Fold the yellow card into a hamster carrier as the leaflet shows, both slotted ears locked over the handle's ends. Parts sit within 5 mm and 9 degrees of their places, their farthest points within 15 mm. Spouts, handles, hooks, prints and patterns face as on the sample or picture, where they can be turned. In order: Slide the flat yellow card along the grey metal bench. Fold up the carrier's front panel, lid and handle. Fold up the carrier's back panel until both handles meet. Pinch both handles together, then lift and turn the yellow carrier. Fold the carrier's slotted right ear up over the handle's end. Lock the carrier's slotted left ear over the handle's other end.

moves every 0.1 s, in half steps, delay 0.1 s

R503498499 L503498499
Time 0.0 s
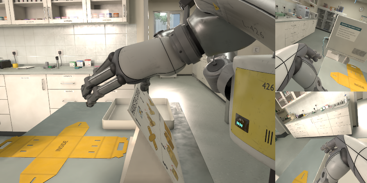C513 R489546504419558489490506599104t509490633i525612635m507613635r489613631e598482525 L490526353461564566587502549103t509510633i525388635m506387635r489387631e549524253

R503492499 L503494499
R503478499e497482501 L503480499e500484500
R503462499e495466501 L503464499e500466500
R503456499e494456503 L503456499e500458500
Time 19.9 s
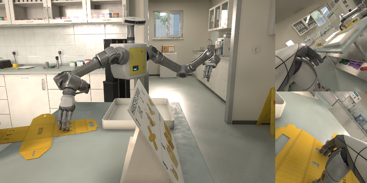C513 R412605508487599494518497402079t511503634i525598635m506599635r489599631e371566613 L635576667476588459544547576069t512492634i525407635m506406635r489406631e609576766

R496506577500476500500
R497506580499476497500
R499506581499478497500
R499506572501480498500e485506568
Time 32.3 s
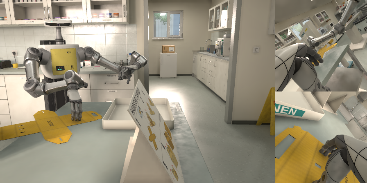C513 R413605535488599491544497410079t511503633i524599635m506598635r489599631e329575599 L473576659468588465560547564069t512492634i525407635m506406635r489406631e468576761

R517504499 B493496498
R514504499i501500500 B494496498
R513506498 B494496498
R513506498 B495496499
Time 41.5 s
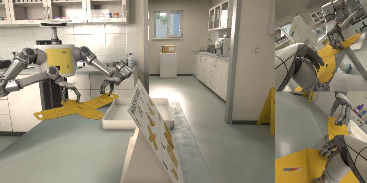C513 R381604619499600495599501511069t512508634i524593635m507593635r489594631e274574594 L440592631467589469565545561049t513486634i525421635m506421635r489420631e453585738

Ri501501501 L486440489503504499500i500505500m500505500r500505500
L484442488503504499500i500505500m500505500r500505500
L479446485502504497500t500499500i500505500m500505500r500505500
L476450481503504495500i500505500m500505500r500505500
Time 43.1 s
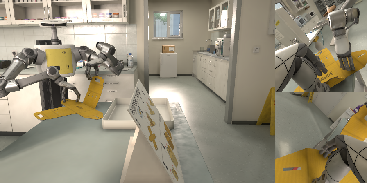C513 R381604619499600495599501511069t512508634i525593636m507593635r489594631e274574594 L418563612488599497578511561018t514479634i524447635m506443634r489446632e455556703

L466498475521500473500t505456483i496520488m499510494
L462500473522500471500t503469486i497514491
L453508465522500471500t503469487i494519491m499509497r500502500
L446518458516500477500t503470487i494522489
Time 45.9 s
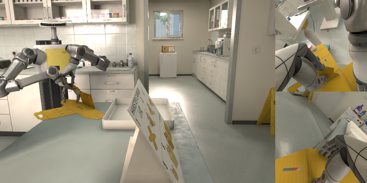C513 R381604619500600495599501511070t512508634i525593635m506594635r489594631e274574594 L393570592510599513577484562002t516466632i524449634m506448635r489447631e435545677

Rm501500500 L563438551488496516500t498511502i500485500m500482501r500487500
L559434549486492515500t498511501i501482500m500482500r500483500
L548442540488490512500t498511501i500484500m500484500r500483500
L526466522493494508500t498510500i501485501m500487500
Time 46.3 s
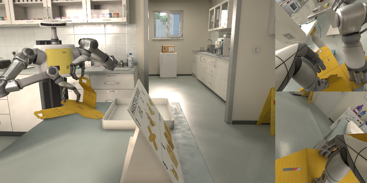C513 R381604619500600495599501511070t512508634i525593636m507594635r489594631e274574594 L404557601499600503575499567034t514479634i525429635m506428635r489428631e447546689

Lt498511500i500487500m500487500r500487500
Lt498511500i500488500m500488500r500487500
Lt498511500i500488500m500488500r500486500
L501500503t498509500i500490500m500491500r500489500
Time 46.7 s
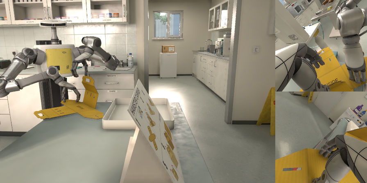C513 R381604619500600495599501511070t512508634i525594636m507594635r489594631e274574594 L405556602498600502574500567064t512492634i525412635m506412635r489412631e448546689

Rm499500500 Lt499505500
L502500504t500501500
L502500504t500499500
Rm500499501 L502500504t500498500
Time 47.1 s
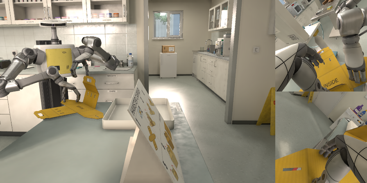C513 R381604619500600495599501511070t512508634i525594636m506594635r489594631e274574594 L405556602498600502574500567074t511497634i525406635m506407635r489406631e448546690

Lt500498500
Lt500498500
Lt500497500
R499510502 L501498503500498500500
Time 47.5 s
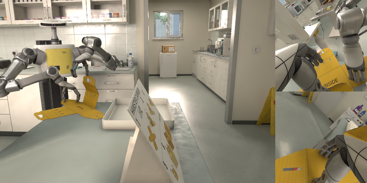C513 R381604619500600495599501511069t512508634i525593636m506594636r489594631e274574594 L405556602498600503574500567072t511495634i525406635m506407635r489406631e448546690

R499490502i500502500 L491490507498490499500
R497464501 L478478513497480498500
R479446473501498498500 L471470518494472499500t500499500
R454448440503496490500i500499500m500501499 L469468521494470499500t500499500
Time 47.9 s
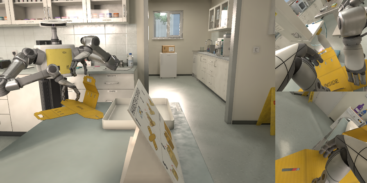C513 R379598617499600495599502511070t512508634i525595636m506593636r489594631e273569592 L402552604499600500565501576070t511493634i525406635m506407635r489406631e449546691

R437454418505494487500 L463476523494472499500
R434458412506494485500 L458488524497472498500t500499500
R438458412506494485500 L451512527500476496500
R441462412506492485500 L446536533503480495500
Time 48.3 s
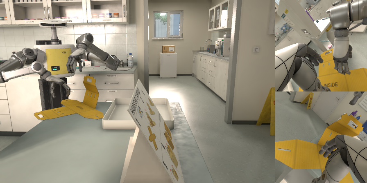C513 R366589599510600500598490516070t512508634i525594636m506594635r489594631e251556592 L394550608501600497548502588069t512492634i525406635m506407635r489406631e449547692

R441468407507488483500 L445550535503482495500
R443476404508484482500 L446556533503484495500
R449484405508478479500 L452560530503488495500
R457494412509474477500 L460568525505490496500
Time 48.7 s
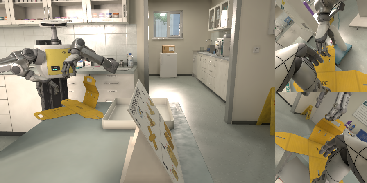C513 R355584579523597507593476526070t512508634i525594636m506594635r489594631e239547596 L382562615505600500537498593069t512492634i525406635m506407635r489406631e446554691

R466502417510470476500 L473574519504492498500
R468508421511468478500 L484580511
R473526428509470480500 L493582508
R477544437507474483500 L499582506500500500500
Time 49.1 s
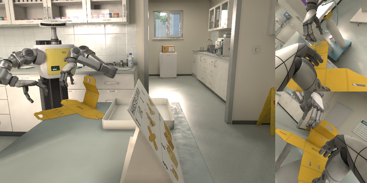C513 R348585561537591520580458542070t512508634i525594636m506594635r489594631e246556594 L378579617506600502534496594069t512492634i525406635m506407635r489406631e444565694

R485556463504482489500 L501582505
R496552491 L501582503
R501536505 L501568503
L500548504
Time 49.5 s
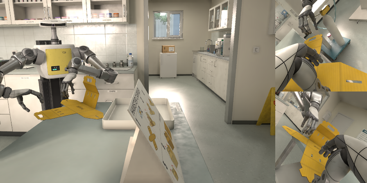C513 R346596556540588526574452547070t512508634i525594636m506594635r489594631e253563594 L378597617506600502534496594069t512492634i525406635m506407635r489406631e442575699

L500526504
L501508503
hold
hold
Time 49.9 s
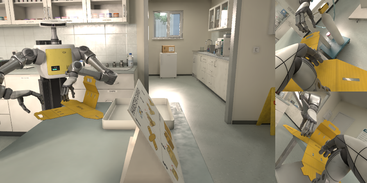C513 R346596556540588525575453547070t512508634i525594636m506594635r489594631e253563594 L378599617506600502534496594069t512492634i525406635m506407635r489406631e442577701

hold
R500498504
R501498505 L499496502
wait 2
R501496503 L501498503
hold
R500500504t500501500m500499500r500499500
R501530505501500498500t501504500i500497500m500496500r500496500 L501502503
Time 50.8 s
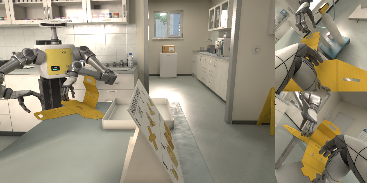C513 R347596556540588525575453547070t512508634i525594636m506594635r489594631e253563594 L378599617506600502534496594069t512492634i525406635m506407635r489406631e442577701

R504564509503500495500t501505500i500496500m500495500r500495500 L500510504
R514562515505502491500m500495500r500495500 L500520504
R525532524505502491500t501504500i500496500m500495500r500495500e514526508 L501526503
R525490524501500498500t501504500i500496500m500495500r500495500 L501526503
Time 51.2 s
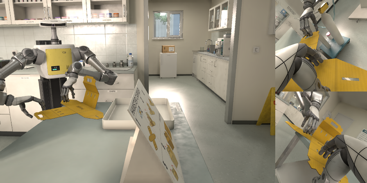C513 R350607559544585528572447545060t512513634i525590636m506588635r489588631e255570597 L378603617506600502534496594069t512492634i525406635m506407635r489406631e441579702

R519462518497500505500t501504500i500495500m500495500r500495500 L501520503
R513442513493498508500t501504500i500495500m500495500r500495500 L500514504
R511436509492496509500t500499500i500495500m500495500r500495500
R511436509495496509500i500495500m500495500r500495500 Li501499501m501499501
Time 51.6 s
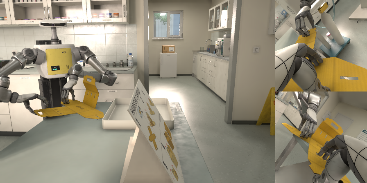C513 R352598562541588526574452547051t513516634i525585636m506583635r489583631e254565594 L378604617506600500534498594069t512492634i524407635m506407635r489406631e441580703

R513438510497496505500i500494500m500496500r500495500
R513440513t500499500i500494500m500495500r500495500
R513442513499498502500i500494500m500496500r500495500e506468485 Lm500499500
R519444516498496503500i500494500m500496500r500495500e511468486 Li501498501
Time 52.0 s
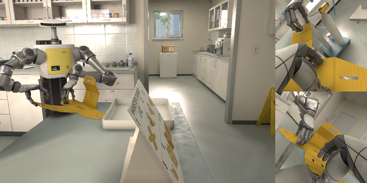C513 R355586564537590525574456550048t513514634i525578636m506577635r489577631e254558592 L378604617505600499534499594069t512492634i524407635m507407636r489406631e441580704

R522446518497494505500i500494500m500496500r500495500 Li502498501m500498500
R526448522497494505500i500494500m500496500r500495500 Lm500499500
R528452523497496505500i500494500m500496500r500495500 Li502497500
R531454526494496506500i500494500m500496500r500495500 Lm500501500
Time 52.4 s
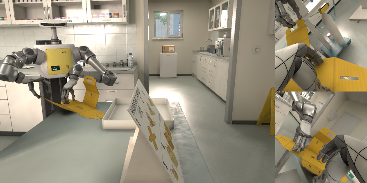C513 R360575567533591524574459554042t512513634i525570636m506572635r489570631e258553589 L378604617505600499534499594069t512492634i525407636m507405636r489406631e441580704

R535458528492494509500i500494499m500496500r500495500
R538462530493494512500i500494499m500496500r500495500
R542466532492496514500i500494500m500496500r500495500 Li502497500
R543472530492498518500m500496500r500495500
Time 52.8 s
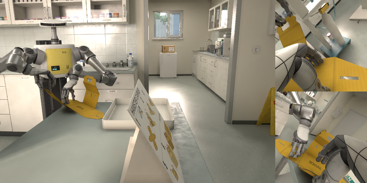C513 R367567573525595520575468558036t512513634i525563635m506567635r489564631e265547586 L378604617505600499534499594069t512492634i525407636m507406636r489406631e441580704

R543476530493498519500i500496500m500495500r500495500 Li502496500
R536482526493498517500i500494500m500495500r500495500
R526486520493500512500m500495500r500495500
R524490519489500514500m500495500
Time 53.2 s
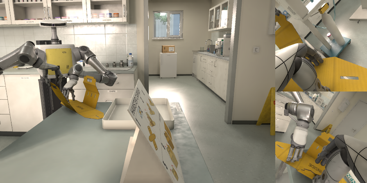C513 R374563578512598515577481561030t512513634i525557636m506561635r489558632e274542583 L378604617505600499534499594069t512492634i525407635m507406636r489406631e441580704

R526496522484500523500m500495500
R533498527479500527500t501509500i499498499m501500500r500498500e559460491
R539498532478500529500t502522497i498492496m500498498r500496500
R547504539483500520500t504536492i496484493m500495496
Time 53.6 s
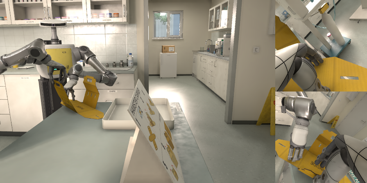C513 R379563582495600504579502562023t513517634i525554635m506557635r489555632e285535582 L378604617505600499534499594069t512492634i525407635m507406635r489406631e441580704

R556514547489500510500t505544484i495479489m499490494
R555524544503500495500t503533486 Li501496501
R545534538514500480500t503532486i493480488m499491497
R531540526522500471500t502530487i493477487m500491498 Li501496500
